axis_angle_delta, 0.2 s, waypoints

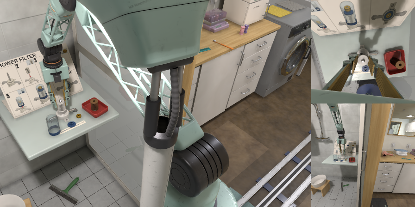R 921 16 102, 0 0 -100, -24 -97 0, 41. Base. Camera -251 454 1116, 55 -53 -64, -65 -75 7

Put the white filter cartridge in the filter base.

position: 0.0 0.0 -1.1; gripper: 6.0
